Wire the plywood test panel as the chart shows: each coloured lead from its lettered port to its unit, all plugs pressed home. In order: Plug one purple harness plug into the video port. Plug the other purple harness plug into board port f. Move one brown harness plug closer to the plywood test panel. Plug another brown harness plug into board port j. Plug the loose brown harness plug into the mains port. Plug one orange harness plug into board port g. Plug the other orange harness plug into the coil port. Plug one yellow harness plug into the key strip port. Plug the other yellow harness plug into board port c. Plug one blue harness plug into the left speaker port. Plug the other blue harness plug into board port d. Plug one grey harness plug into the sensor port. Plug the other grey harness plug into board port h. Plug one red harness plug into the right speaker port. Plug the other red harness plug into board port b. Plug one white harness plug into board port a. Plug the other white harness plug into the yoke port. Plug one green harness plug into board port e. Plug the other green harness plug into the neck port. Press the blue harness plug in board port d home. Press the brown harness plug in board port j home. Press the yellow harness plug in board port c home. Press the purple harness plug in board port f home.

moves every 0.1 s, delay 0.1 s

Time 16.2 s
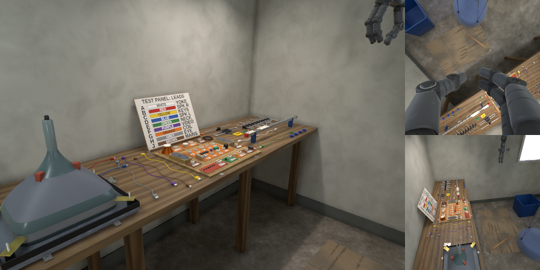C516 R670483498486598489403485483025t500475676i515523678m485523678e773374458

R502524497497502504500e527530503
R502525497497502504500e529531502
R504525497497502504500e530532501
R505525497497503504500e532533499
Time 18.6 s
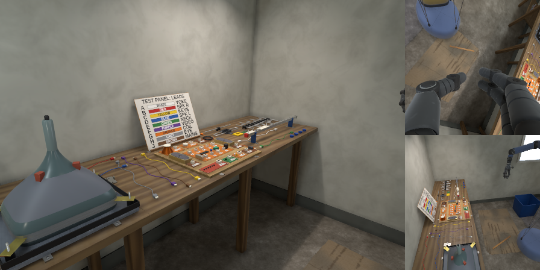C516 R708547482456588482412462528025t500475676i515523678m485523678e829447437

R531525490499508499500e532515467
R532524490499508499500e531514466
R532523490499507499500e530511466
R533522489499507498500e529508466
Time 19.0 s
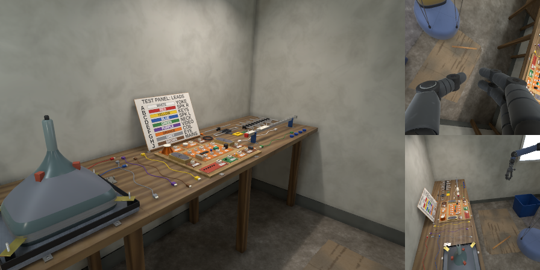C516 R721557477455588486415463538025t500475676i515523678m485523678e839453425

R534521488499507497500e528506466
R535520488499507497500e528503465
R535519488499507497500e527501465
R535517487499507497500e525501466
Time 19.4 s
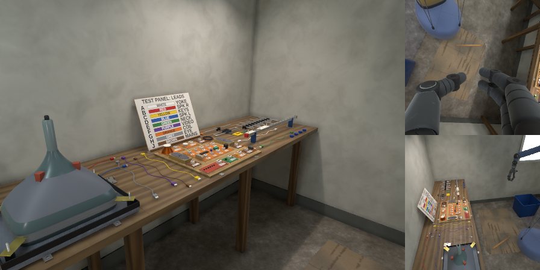C516 R736565472457590489418467547025t500475676i515523678m485523678e848456414

R536516488499507496500e524499466
R536515487500506496500e523496467
R536514487500506496500e522493468
R536513486500506496500e521492468
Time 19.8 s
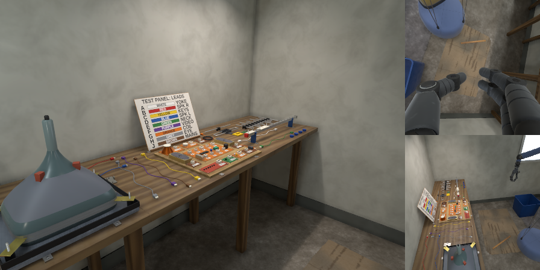C516 R752571466461592492421471555025t500475676i515523678m485523678e856456403

R536511487500506495500e519491470
R535510487500505495500e518489471
R534508487499505495500e517487473
R535507487499505495500e516485474
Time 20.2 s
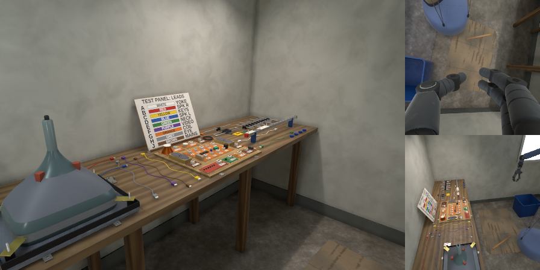C516 R768575460466594495424476561025t500475676i515523678m485523678e862452393

R534506487500504495500e515486474
R533505488500504495500
R531504488500504494500
R530502489500503494500
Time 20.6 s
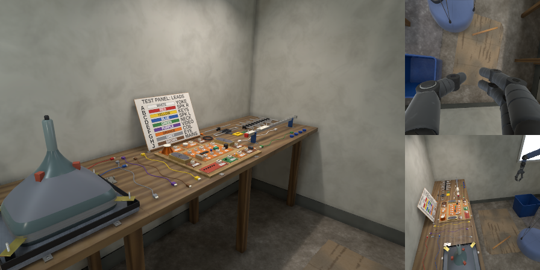C516 R782577455473596497427482566025t500475676i515523678m485523678e866447385

R529502489500503495500
R528501489500503495500e510485479
R527500490500503495500
R527500489500503495500
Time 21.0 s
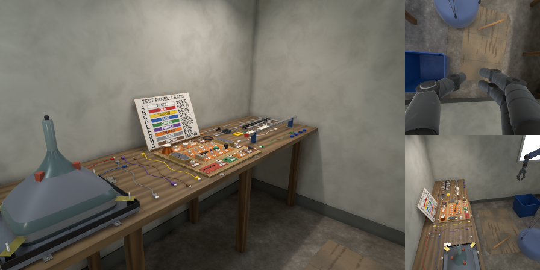C516 R794577450479598498428486569025t500475676i515523678m485523678e870442378

R526498491500502495500
R523498492500502495500
R522498493500502495500
R520498493500502495500
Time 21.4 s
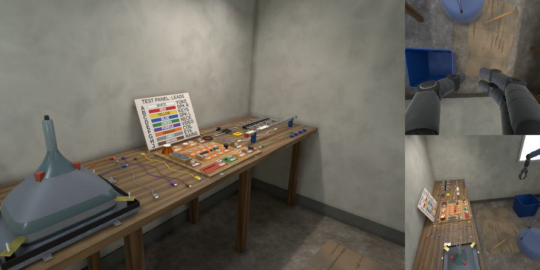C516 R806577446486599499430491571025t500475676i515523678m485523678e872436374

R518497493500501496500
R517496494500501496500
R515497495500501496500
R514497495500501496500
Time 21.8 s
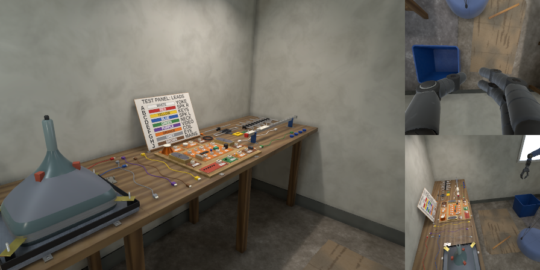C516 R814575443492600500431494572025t500475676i515523678m485523678e873431371

R513497496500501497500
R512497497500501497500
R510497497500501497500
R508497498
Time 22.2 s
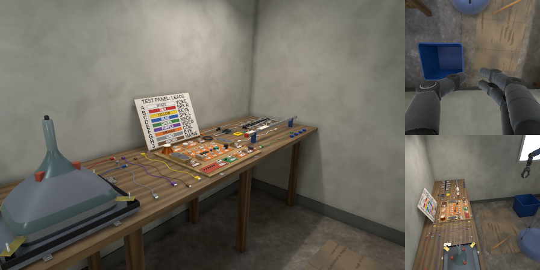C516 R819574441496600500432497573025t500475676i515523678m485523678e874428369

R507498498500500498500
R506499498500500498500
R504499499
R503499500
